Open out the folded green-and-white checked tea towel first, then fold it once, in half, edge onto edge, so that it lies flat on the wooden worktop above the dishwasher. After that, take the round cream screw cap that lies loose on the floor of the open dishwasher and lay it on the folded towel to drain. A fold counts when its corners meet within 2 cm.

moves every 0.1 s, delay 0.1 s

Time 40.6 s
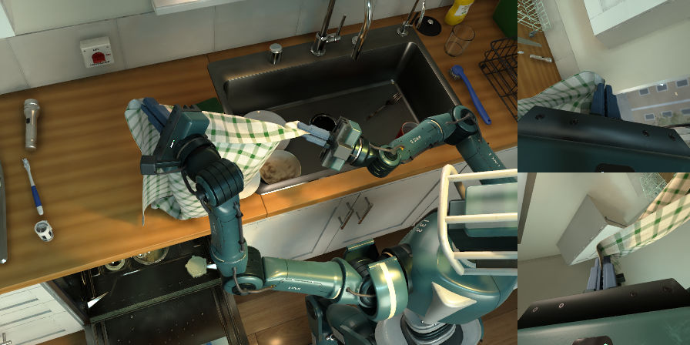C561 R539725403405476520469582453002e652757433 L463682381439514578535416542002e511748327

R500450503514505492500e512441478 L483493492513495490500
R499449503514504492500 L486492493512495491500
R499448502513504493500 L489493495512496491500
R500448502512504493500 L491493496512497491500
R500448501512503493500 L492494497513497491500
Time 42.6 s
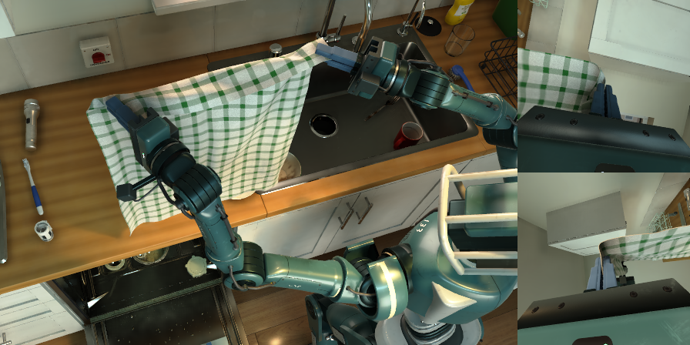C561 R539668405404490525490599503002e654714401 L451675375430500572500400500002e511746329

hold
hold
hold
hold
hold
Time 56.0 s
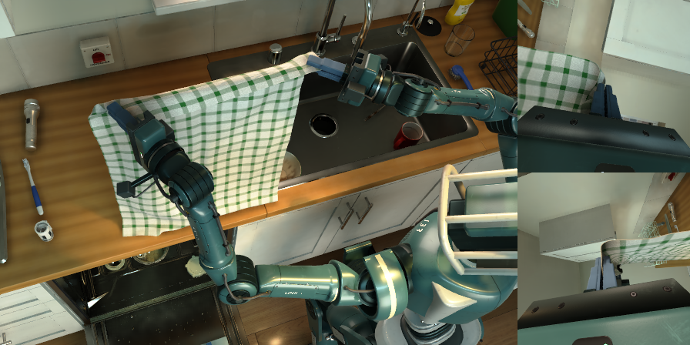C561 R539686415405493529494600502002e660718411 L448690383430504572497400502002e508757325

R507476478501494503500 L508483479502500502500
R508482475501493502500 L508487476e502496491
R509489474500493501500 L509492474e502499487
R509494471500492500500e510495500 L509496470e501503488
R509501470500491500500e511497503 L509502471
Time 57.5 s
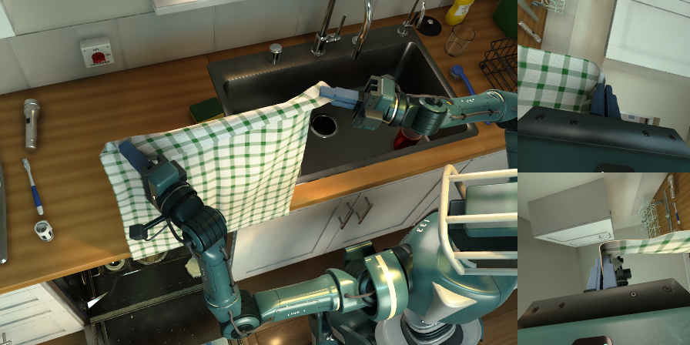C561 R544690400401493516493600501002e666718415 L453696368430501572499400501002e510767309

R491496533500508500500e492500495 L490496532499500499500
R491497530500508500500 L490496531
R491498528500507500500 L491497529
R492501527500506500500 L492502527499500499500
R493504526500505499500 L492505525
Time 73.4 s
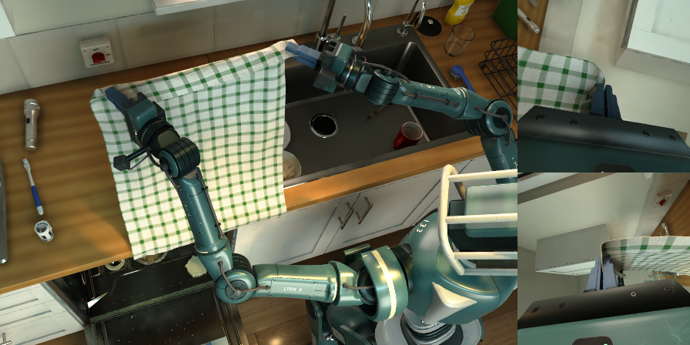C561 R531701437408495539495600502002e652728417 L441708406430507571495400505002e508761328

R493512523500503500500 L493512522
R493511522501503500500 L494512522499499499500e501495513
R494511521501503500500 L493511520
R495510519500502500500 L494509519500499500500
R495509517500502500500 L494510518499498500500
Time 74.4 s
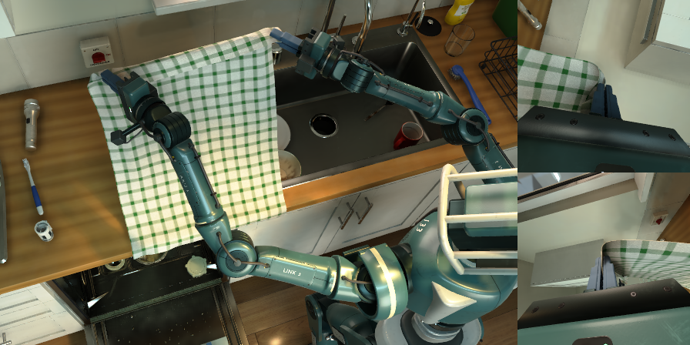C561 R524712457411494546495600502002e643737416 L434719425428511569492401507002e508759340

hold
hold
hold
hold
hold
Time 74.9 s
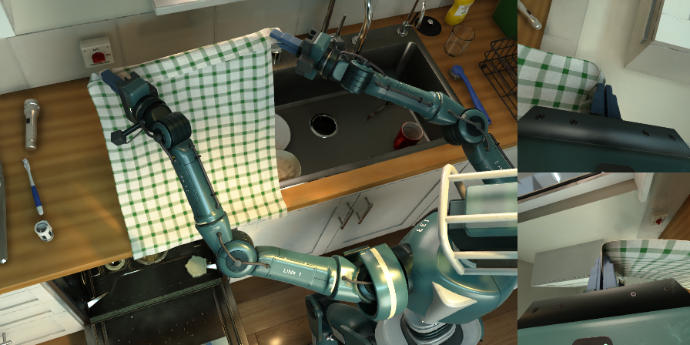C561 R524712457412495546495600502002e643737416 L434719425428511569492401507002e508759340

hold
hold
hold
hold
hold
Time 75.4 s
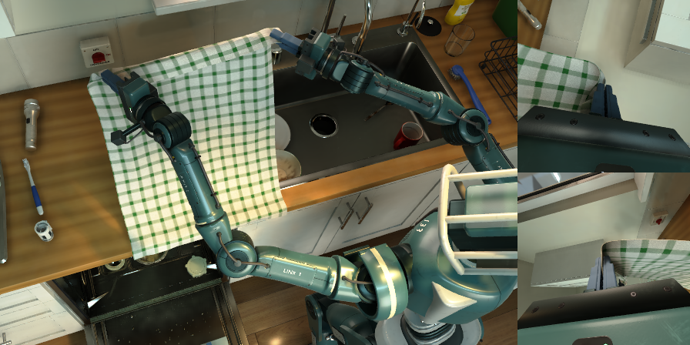C561 R524712457412495546495600502002e643737416 L434719425428510569492401507002e508759340

hold
hold
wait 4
R500495499 L500495500
R501490499501500500500 L500490499
R501488499501500501500 L501488499
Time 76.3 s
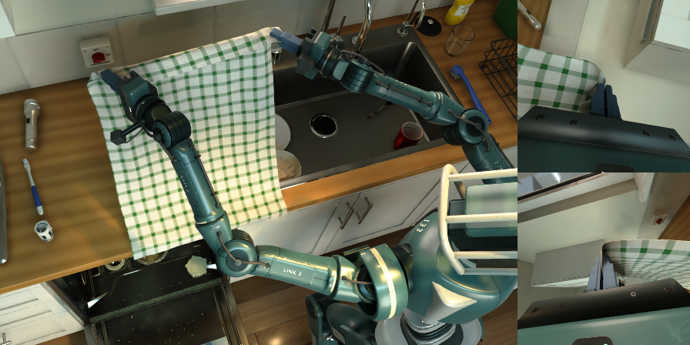C561 R524710457411494546495600502002e643737415 L434717425428510569492401507002e508759340

R501489499 L501489499
R500493499 L500493499
hold
hold
hold
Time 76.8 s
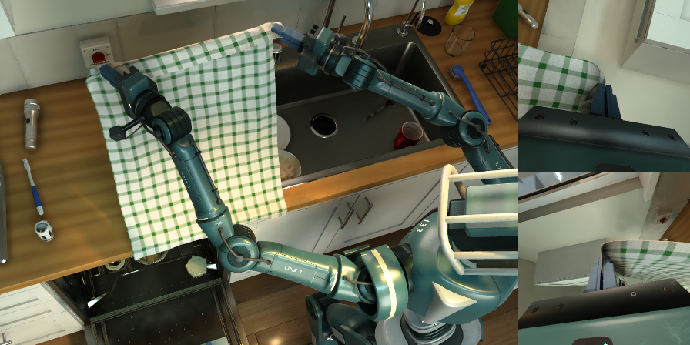C561 R525707456412493546494600503002e642736414 L434714425428511569492401507002e509757342

hold
hold
hold
hold
hold
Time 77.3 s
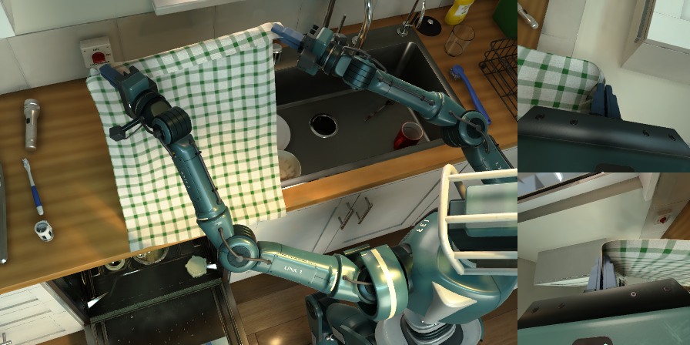C561 R524707456412493546494600503002e642736414 L434714425428510569492401507002e509757342

hold
hold
hold
hold
hold
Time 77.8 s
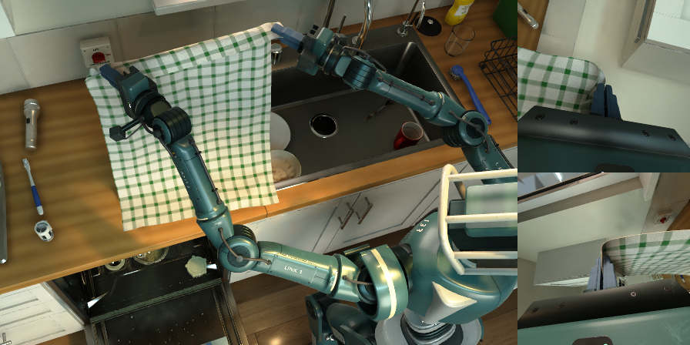C561 R524707456412493546494600503002e642736414 L434714425428511569492401507002e509757342

hold
hold
hold
hold
hold
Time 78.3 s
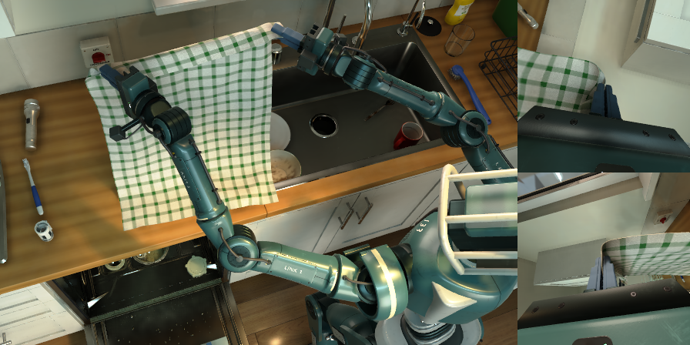C561 R524707456412493546494600503002e642736414 L434714425428511569492401507002e509757342

hold
hold
hold
hold
hold
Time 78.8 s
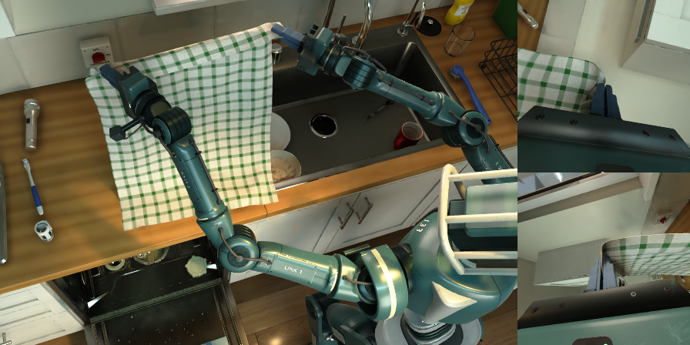C561 R524707456412493546494600503002e642736414 L434714425428511569492401507002e509757342

hold
hold
hold
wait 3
R499509506 L497510511499500500500
R498519511500500499500 L494520522499501499500
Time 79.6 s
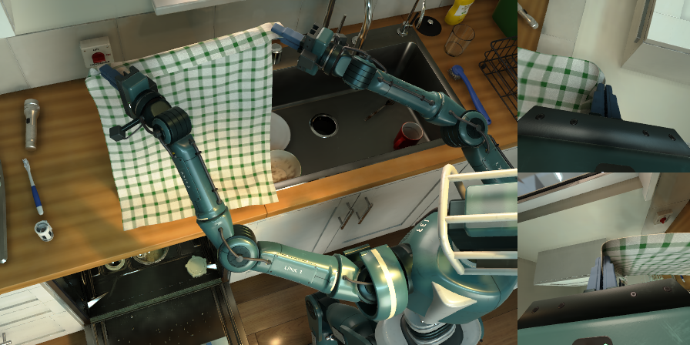C561 R524707456412493546494600503002e642736414 L434714425428510569492401507002e509757342

R497525515 L493526529498501499500
R497525515499500498500 L493525528499501499500
R497525514499501498500 L494525524499500499500
R497527514499501498500 L495527522499500498500
R497530514 L495529520498500498500
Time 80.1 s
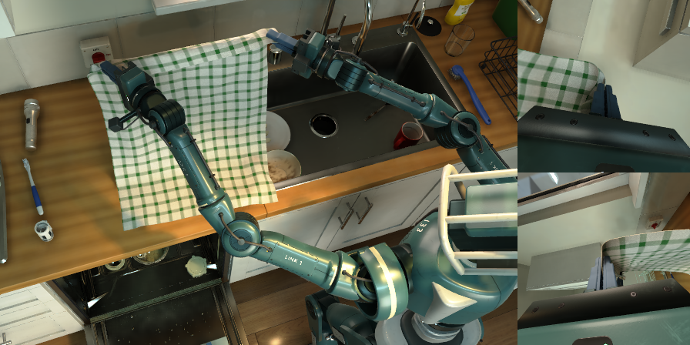C561 R523720463412496547497600502002e640742417 L430727438430514570490401509002e511758351

R497531514499501498500 L496531518498500498500
R498533514499501498500 L497533515498500498500e501506507
R497534512499501498500 L497534513497500498500
R498535510499501498500 L498534509497501497500
R499535507499500498500 L499536507497502496500
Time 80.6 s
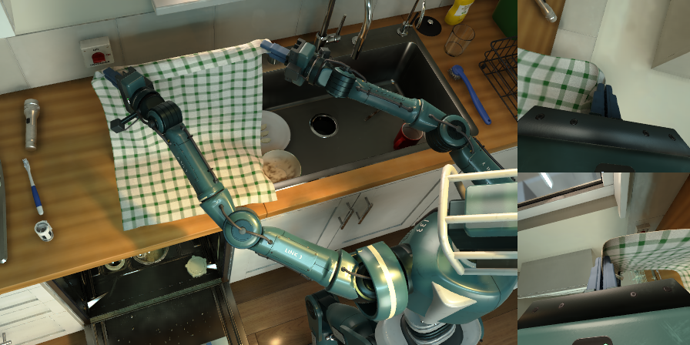C561 R521735470412499548499600501002e639750420 L428742446430518569487402513002e512762356

R499536504499500498500 L498537504496502496500
R499534502498500498500 L499535503496502497500
R500522501499500498500 L500522501498502498500
R501508501 L500508500499501499500
hold
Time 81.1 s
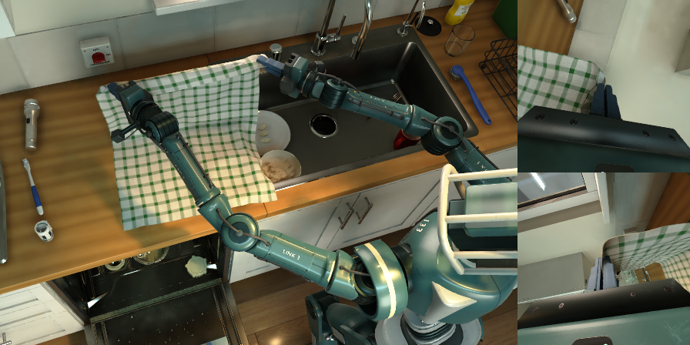C561 R520752472412503548503600499002e640759423 L427759449434526571482403518002e511768356

hold
hold
hold
hold
hold
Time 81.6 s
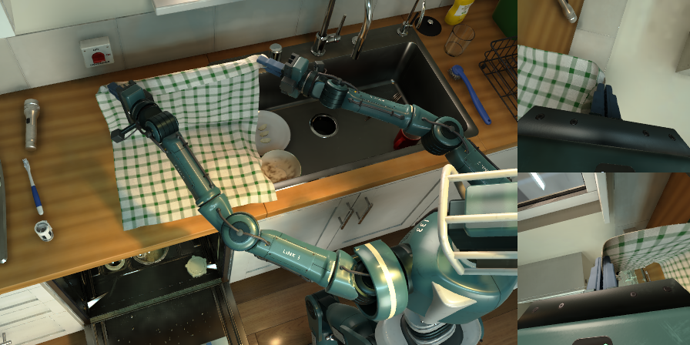C561 R520752472412503548503600499002e640759423 L427759449434526570482404519002e511767357

hold
hold
hold
hold
hold
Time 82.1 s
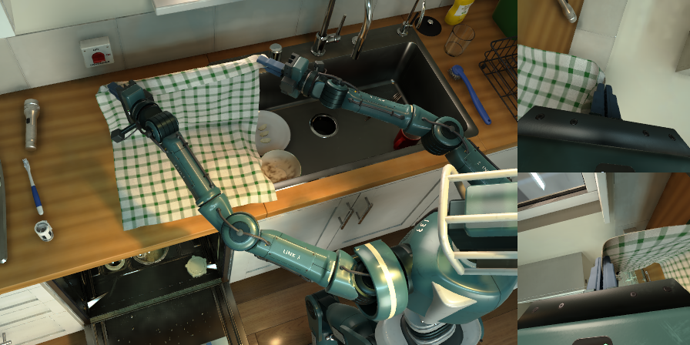C561 R520752472412503548503600499002e640759423 L427759449434526570482403519002e511767357

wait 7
R502513495499500498500e506503506 L501513494497503498500
R503526489498500496500e510506510 L502525489494506495500
R503533485497500496500e511510511 L502532485493508494500
R504532484497500495500 L504530485493509494500
R505530482497500494500 L504529482491510494500
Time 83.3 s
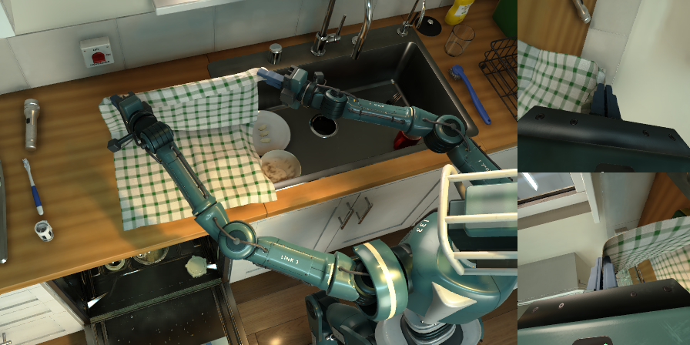C561 R522762468413509548508600496002e643761427 L428769444442535573478406528002e510770352

R505528479497499494500 L504527480490511493500
R505526478496499494500 L504525479489511493500
R505525478496499494500 L504523479488511495500
R505524478496499493500 L505521479487510498500
R506522478497498493500 L505520479486508500500
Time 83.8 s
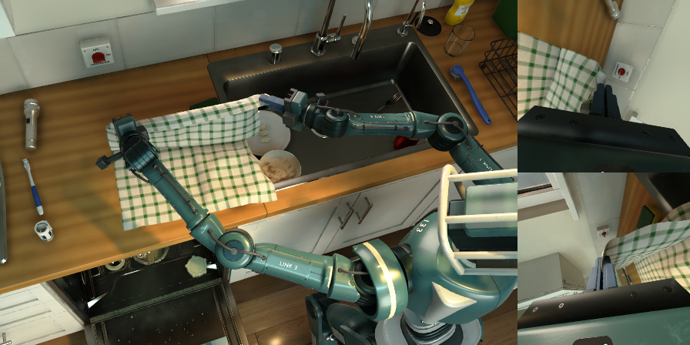C561 R524774458413519546517598491002e647764430 L431781436459552575476415546002e508772348

R505521478497498494500 L504519479484507501500
R505521478497498494500 L504518480484507502500
R505520479497499494500 L504517481484507503500
R505518481497499494500 L504517481484507503500
R504518482497499495500e499497499 L503516483484506503500
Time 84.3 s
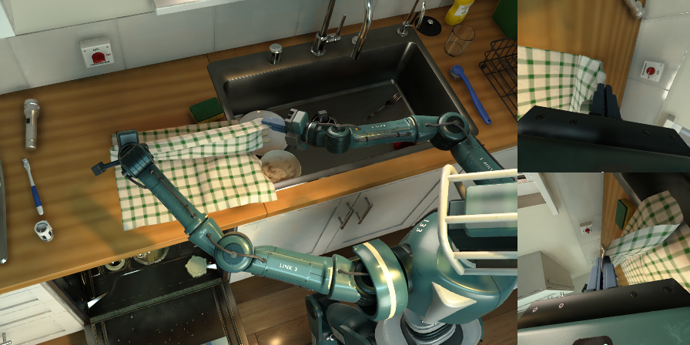C561 R527786447415531542528595487002e648765432 L433790425468570563485430570002e508771346

R504518482497498495500e500498500 L503516484484506504500e501495498
R504518483497499495500e498500499 L503515486484505505500
R504517484497499495500 L503514485485505505500
R504517484498499495500 L503515486485506505500
R504517484498499495500 L503515485484506505500
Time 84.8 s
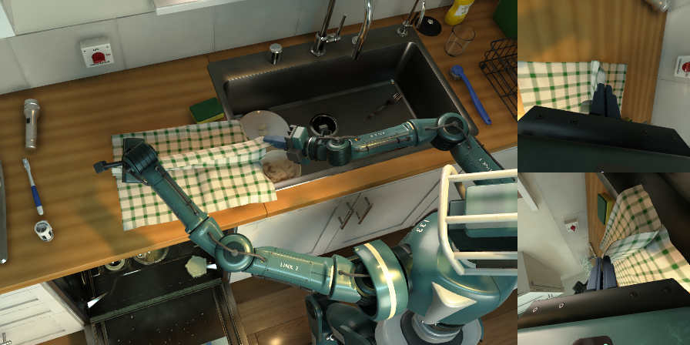C561 R529796437417541538537591482002e648765431 L436799416468585543499455589002e508770345

R504517484498499495500 L503515486484505506500
R504515485498499495500 L502514487485505505500
R503510491498499496500 L501509491491503503500
R501504496
hold
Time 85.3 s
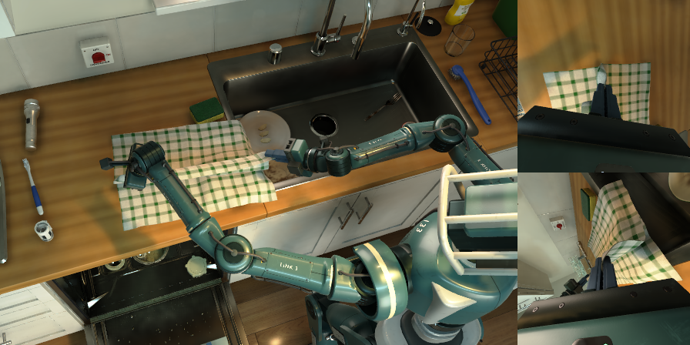C561 R531803430420549535544587481002e647766431 L437805410465590526509476597002e508771344

hold
L500500501
hold
hold
L500500500499500500500
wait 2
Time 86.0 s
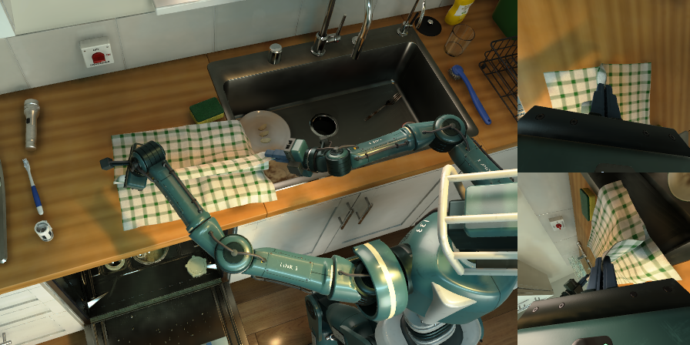C561 R531803430420549535545587480002e647766431 L437805411465590525508476597002e508771344

hold
hold
R497486513502501504500 L497487511505501505500
R494472526504502508500 L495473522510501510500
R493464533505502509500 L495466528512501512500
R493465531505502509500 L495466529512500512500
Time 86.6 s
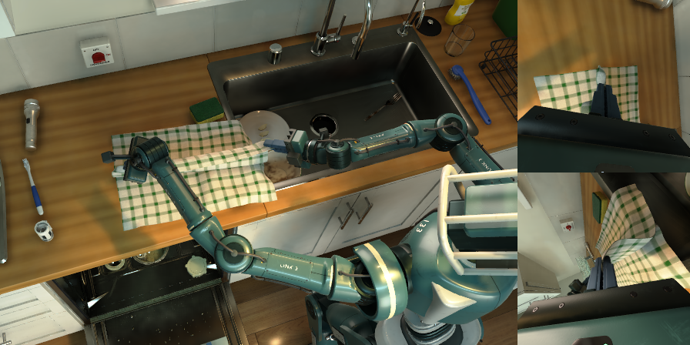C561 R529795437417542538538591483002e648766431 L436798416457584533512469594002e508770344

R493465531505502509500 L494467529512500512500
R493466531504503509500e499492498 L494467529511501512500
R493465531504503509500e497492497 L495468529511501512500
R493465530505502508500 L494468528512501512500
R493467530505502508500 L494469527511501511500
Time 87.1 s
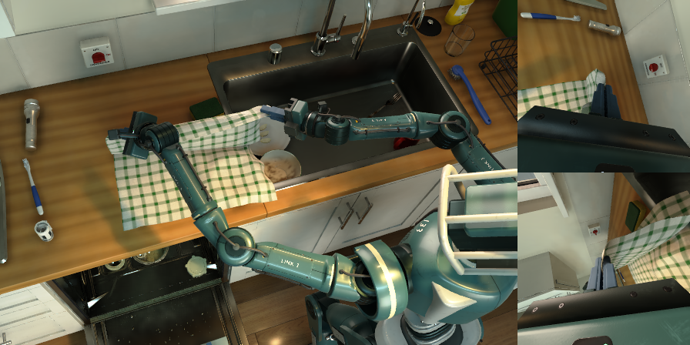C561 R525777453414525544522597488002e648762431 L432781431441565548520455587002e509768348

R493468530504502508500 L494470527510500511500
R494471529504501507500 L495472527509500510500
R494475527504501507500 L495475525508500510500
R495483523504501506500 L495480521508500509500
R496491519503501505500 L496487517507500508500
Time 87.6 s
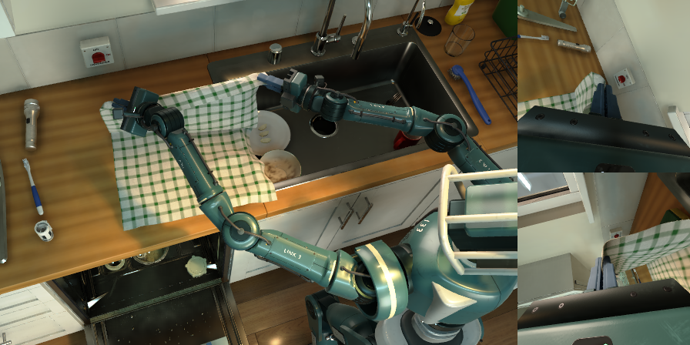C561 R522763467413512547511599494002e643761427 L429768443432547556529447579002e511766356

R498500514501500502500 L497496511
R499508508 L498503507
R500514504499500499500 L499508503499500499500
R499517501 L499512501
R499517500500500499500 L500513500499500499500
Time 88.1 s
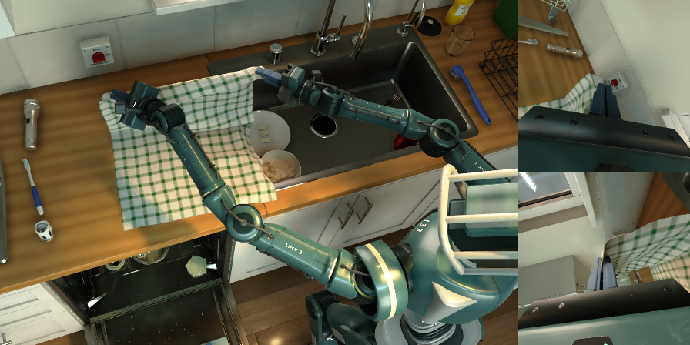C561 R520765473413509548508600496002e640764425 L428767449429540559532445577002e513766361

R500517500499500499500 L500512500499500499500
R501511500 L500507500
hold
hold
R500499501 L500500500
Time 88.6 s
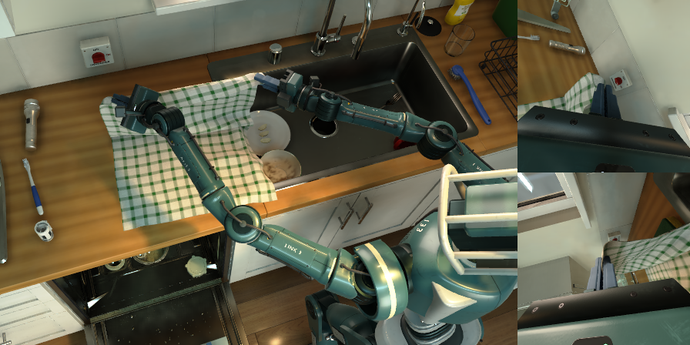C561 R520771473413510548509599495002e640767425 L428771449430541558532445577002e513768361

hold
hold
hold
hold
hold
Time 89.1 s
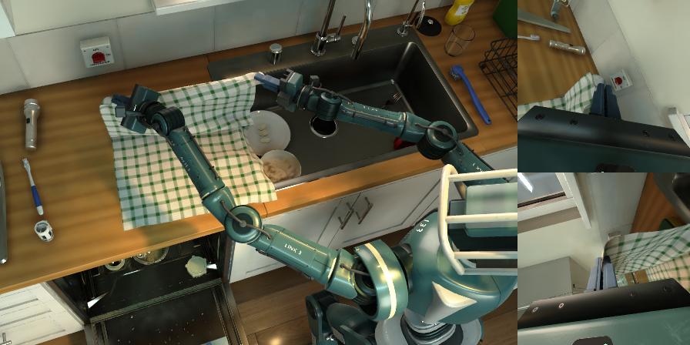C561 R520771473413510548509599495002e640767425 L428771449430541558532445577002e513768361

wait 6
R501490501501501501500 L501493501506499496500e500496498
R502480502502501502500 L502485502512497493500e500494496
R504475503502501502500 L503480501515496492500
R504475503502501503500 L504481502515496492500
R503476503501501503500 L503481503515496491500
